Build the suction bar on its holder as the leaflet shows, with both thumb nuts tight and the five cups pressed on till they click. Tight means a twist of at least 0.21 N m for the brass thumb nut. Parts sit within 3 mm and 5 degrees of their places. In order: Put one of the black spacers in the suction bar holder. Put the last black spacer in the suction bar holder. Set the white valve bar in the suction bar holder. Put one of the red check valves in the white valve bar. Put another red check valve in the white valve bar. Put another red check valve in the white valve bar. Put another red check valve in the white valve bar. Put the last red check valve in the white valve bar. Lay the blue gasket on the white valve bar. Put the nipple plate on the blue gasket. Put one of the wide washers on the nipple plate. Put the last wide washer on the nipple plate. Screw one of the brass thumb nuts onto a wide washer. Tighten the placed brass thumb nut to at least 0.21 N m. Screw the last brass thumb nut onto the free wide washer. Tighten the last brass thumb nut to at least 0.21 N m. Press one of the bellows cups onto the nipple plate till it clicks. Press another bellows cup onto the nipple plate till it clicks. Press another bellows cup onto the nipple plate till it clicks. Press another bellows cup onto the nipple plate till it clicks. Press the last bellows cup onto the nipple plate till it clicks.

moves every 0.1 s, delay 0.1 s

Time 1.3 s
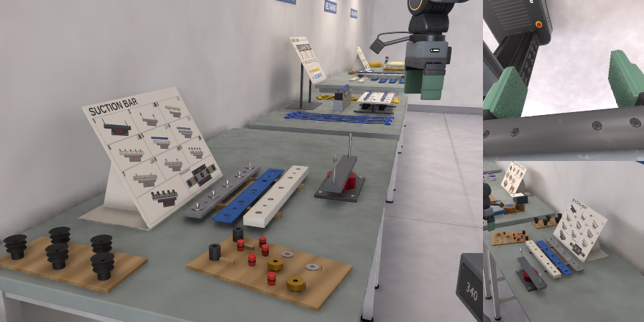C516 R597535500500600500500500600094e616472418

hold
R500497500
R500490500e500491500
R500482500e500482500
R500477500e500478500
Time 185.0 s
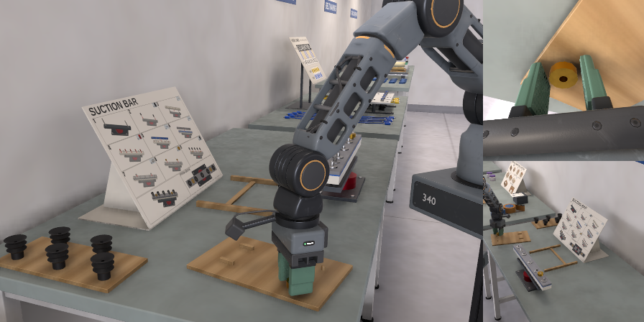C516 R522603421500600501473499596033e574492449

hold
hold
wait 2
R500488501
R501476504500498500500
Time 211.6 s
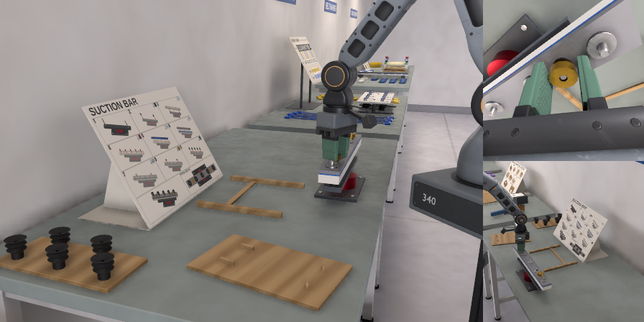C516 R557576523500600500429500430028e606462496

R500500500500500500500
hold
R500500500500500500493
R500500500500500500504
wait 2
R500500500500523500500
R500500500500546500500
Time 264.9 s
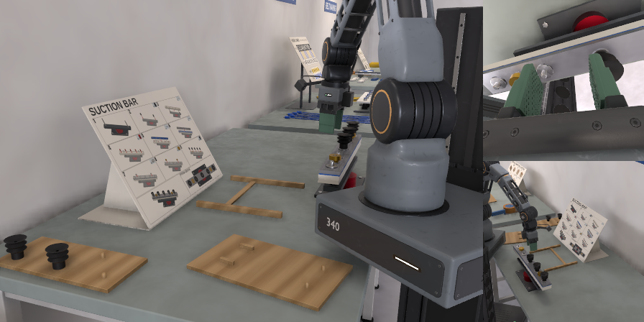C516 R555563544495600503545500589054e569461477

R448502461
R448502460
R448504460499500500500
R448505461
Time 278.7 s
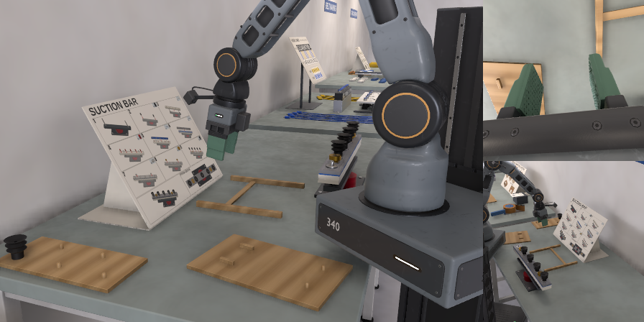C516 R485568496482598507533500595054e550461463

R439511470502496506500
R440511470502496506500
R439511469501496506500
R438511469501496506500
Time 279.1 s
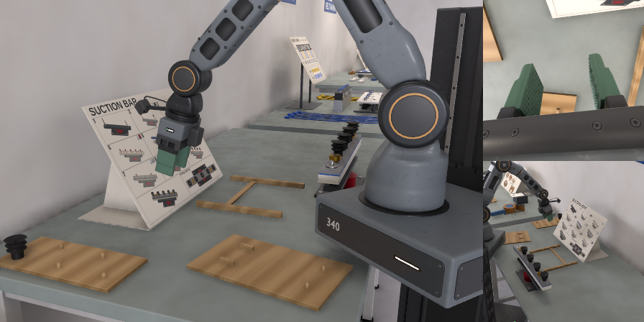C516 R459572483475596508527499596054e534468461

R438511469501497505500
R439511470501497505500
R439511470501496505500
R439511470501496505500
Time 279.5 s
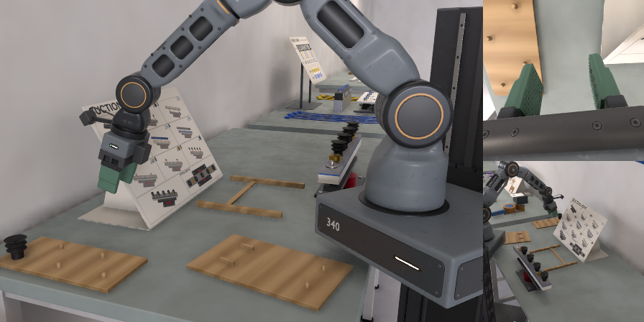C516 R433577470468594508523499597054e518480457

R440512469501496506500
R441512470501496506500
R447513474501497505500
R453515477500497505500
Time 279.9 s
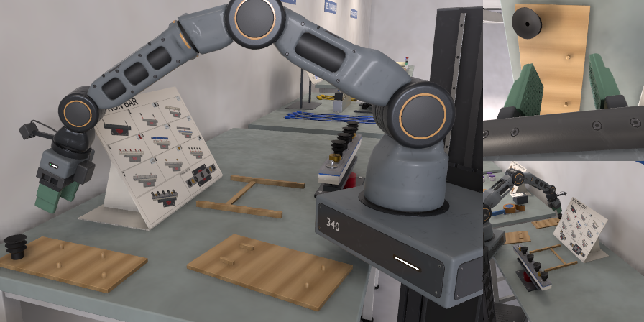C516 R408581457461592508517499599054e504499451

R467518484
R483520492500499502500
R494515499
R498507500
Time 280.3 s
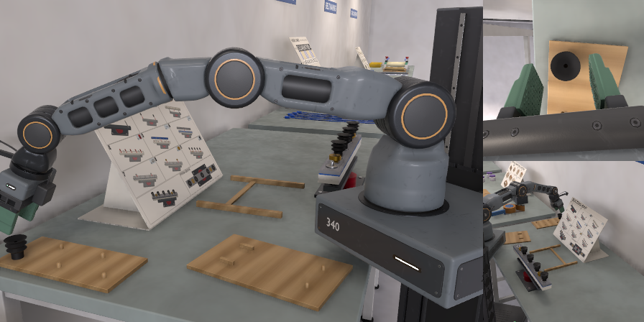C516 R394589449457590507514499599054e497521448

hold
hold
hold
R500509501
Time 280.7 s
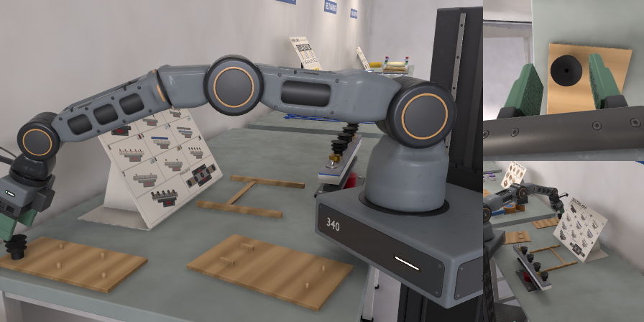C516 R393590449457590507514499599054e497523448

R500518501
R500521501
R500516501
R500509500
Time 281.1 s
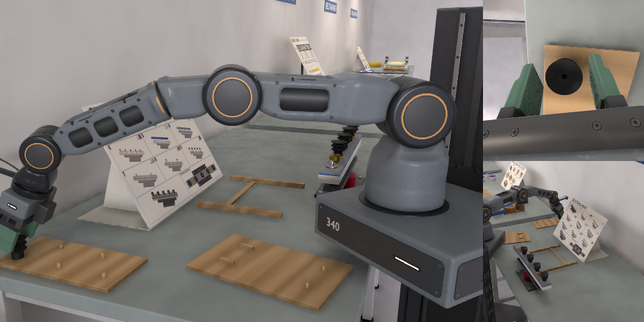C516 R393597450457590507514499599054e496527448

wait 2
R500499500500500500460
R500500500500500500460
R500500500500500500460
hold
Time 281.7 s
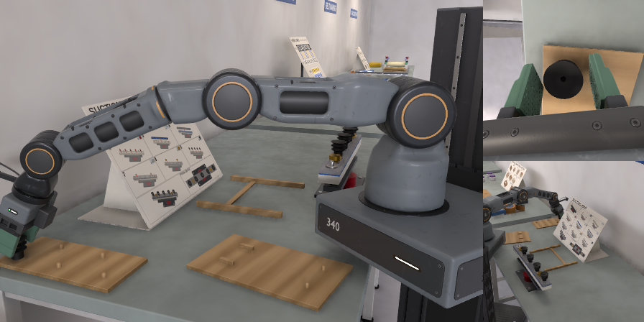C516 R393599450457590507514499599054e496529448

hold
R500500500500500500460
R500500500500500500462
hold
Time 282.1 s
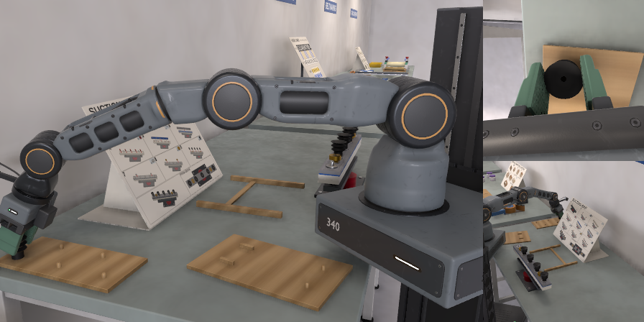C516 R393599450457590507514499599037e496528448

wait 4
R500488500
R502475501
R510466504500499500500
R520467508
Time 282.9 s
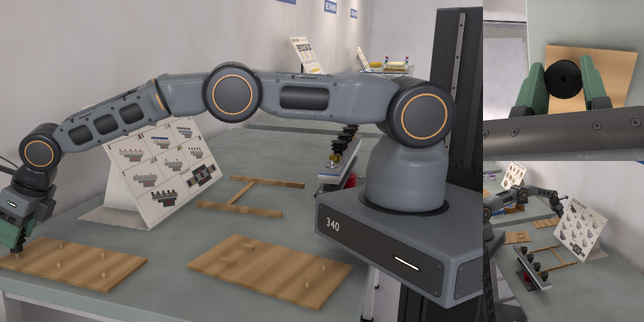C516 R393593450456590507514499599037e496524448

R532474513500498500500
R543484517500496499500
R550489519500496499500
R556488522500496499500
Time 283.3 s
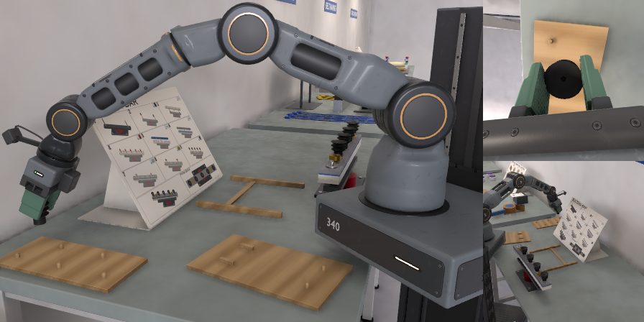C516 R406582455456590505510499599037e504499451

R559486523500496499500
R560486524500496499500
R559487524500495499500
R559486525500495499500
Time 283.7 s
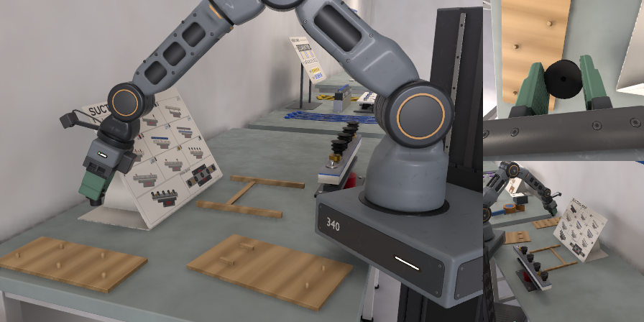C516 R431576464456590502505500600037e519478456

R559486525500495499500
R558486525500495499500
R559486525500495499500
R558485525500495500500
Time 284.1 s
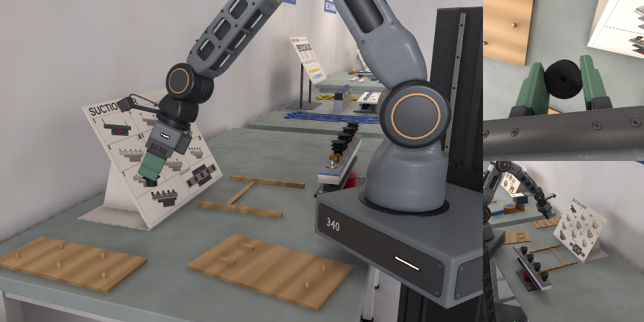C516 R456570475456590499497499600037e538466460

R558485525500495500500
R558486525500495499500
R558488526500495499500
R559489525500495499500
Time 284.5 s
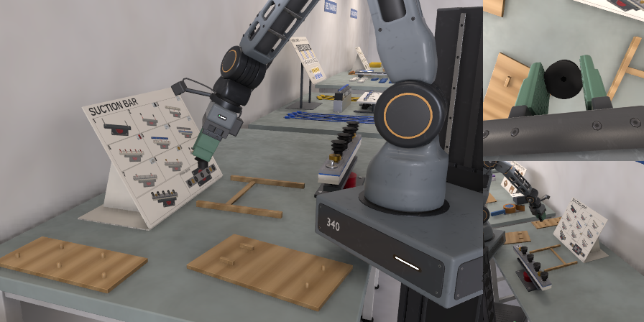C516 R482563486456590496490499599037e557458459

R560491524500495499500
R560492524500496499500
R560494524500496499500
R561497524500495499500
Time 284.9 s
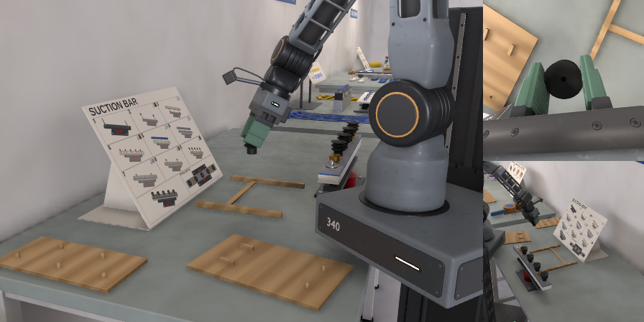C516 R508559496456590493483500599037e571456453

R561499523500495499500
R562500523500496499500
R560502522500496499500
R556506521500495499500
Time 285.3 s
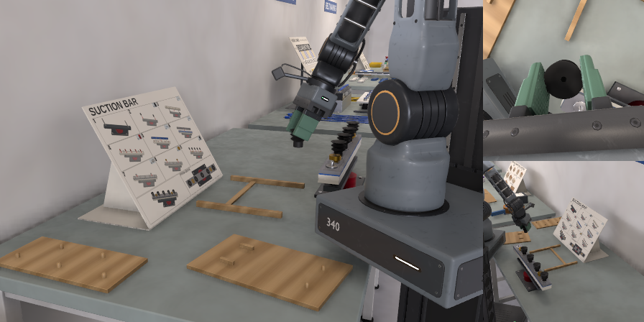C516 R534558506457590490477500597037e574456450

R542511516500496499500
R522516509
R508515504
R502508502
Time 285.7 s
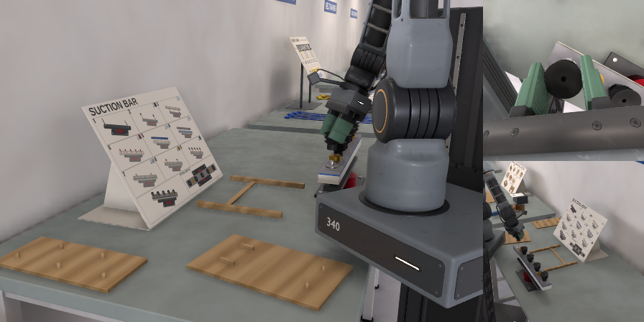C516 R552562512457590488472500596037e574456458

hold
hold
hold
hold
hold
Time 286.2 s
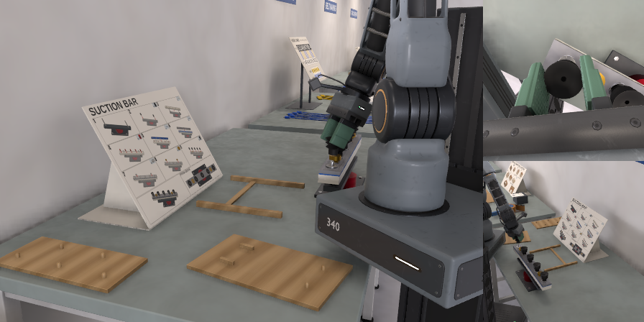C516 R553564512458590488472500596037e574457460

R499502500
R499504500
R500505500
R500505500
R499506500
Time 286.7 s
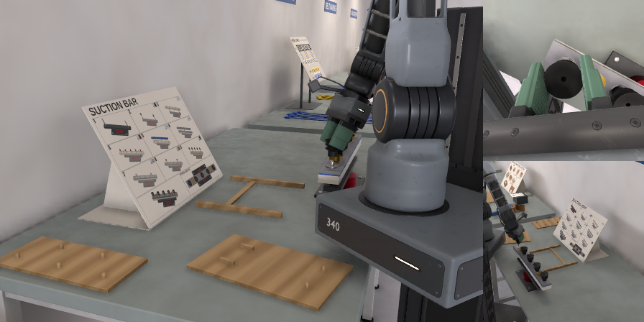C516 R552565512458590488472500596037e574457462

R499506500
R500506500
R501505500
R500505500
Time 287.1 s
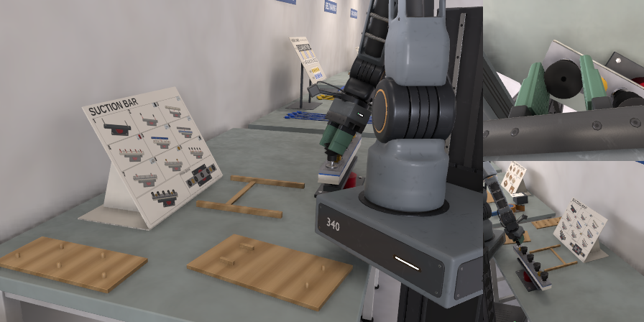C516 R552568512458590488472500596037e574457465

R500506500
R500506500
R500506500
R500505500
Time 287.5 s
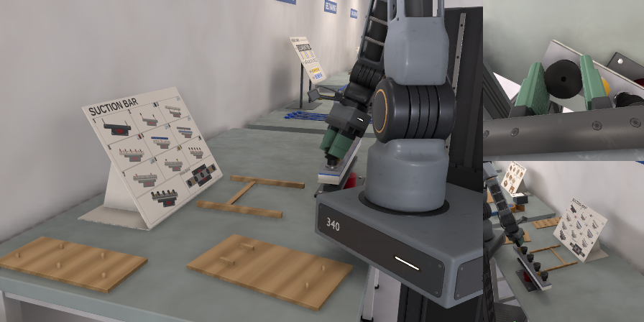C516 R552571512458590488472500596037e574458467

R500505501
R500500501
hold
hold
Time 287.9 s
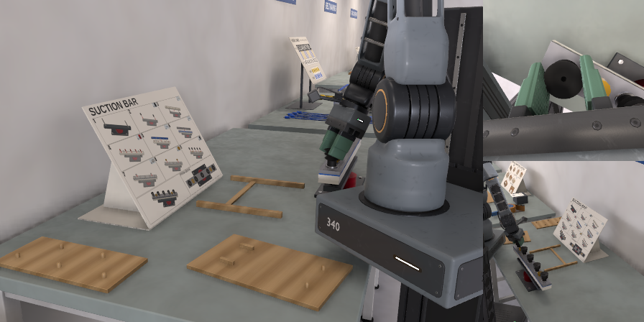C516 R552571512458590487472500596037e574458467

hold
hold
hold
R500499501
hold
hold
R500500500
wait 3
R500500500500500500514
R500500500500500500513
hold
hold
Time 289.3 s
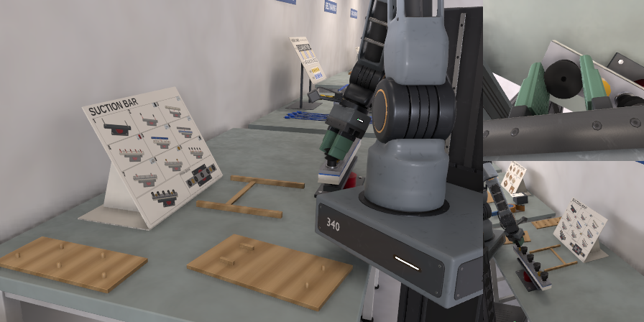C516 R552571512458590487472500596038e574458467

hold
hold
hold
hold
R500489500500500500540
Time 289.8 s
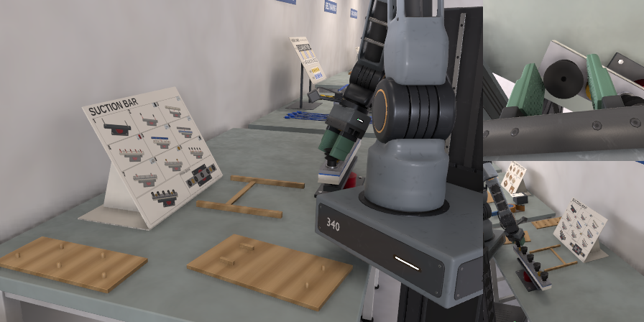C516 R552571512458590488472500596050e574458467

R500477501500500500540
R497467502500500500540
R492462503500500500540
R482464506500500500540
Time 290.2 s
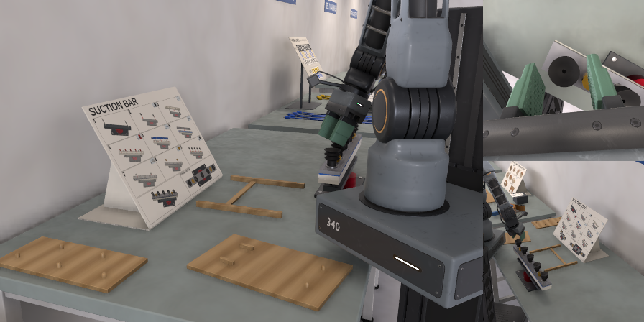C516 R551560513458590488472500596052e574456459

R474471509500500500537
R475481510
R482488507
R491494503
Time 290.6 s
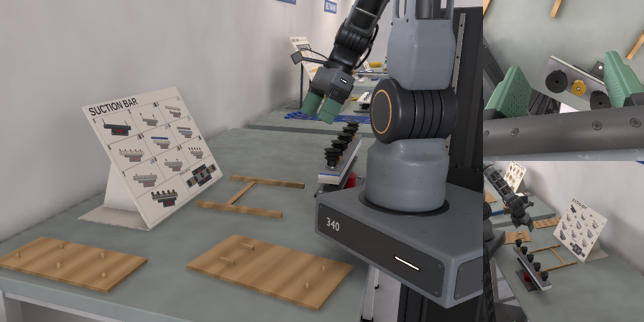C516 R542549516458590488472500596088e574456452

hold
hold
hold
hold
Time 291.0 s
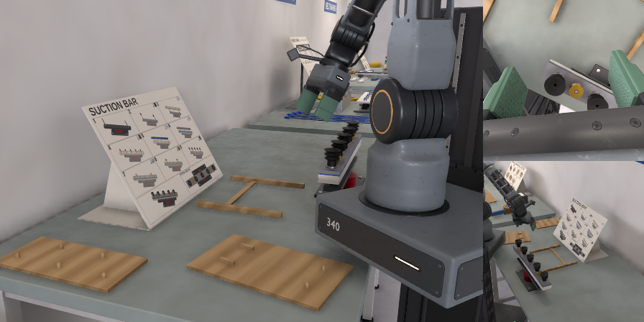C516 R541548517458590488472500596094e574456453

hold
hold
hold
hold
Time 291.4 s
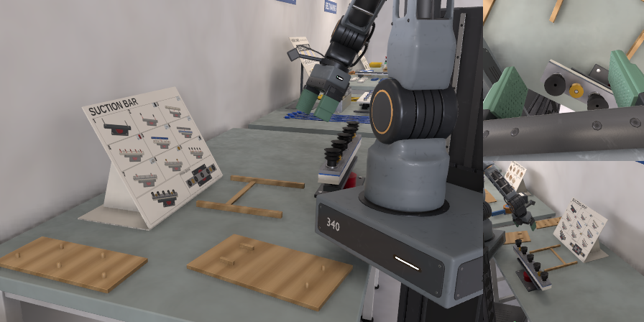C516 R541548516458590488472500596094e574456453

hold
hold
hold
hold
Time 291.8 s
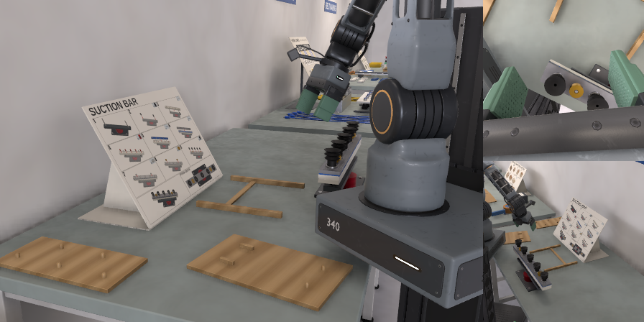C516 R541548516458590488472500596094e574456453

done
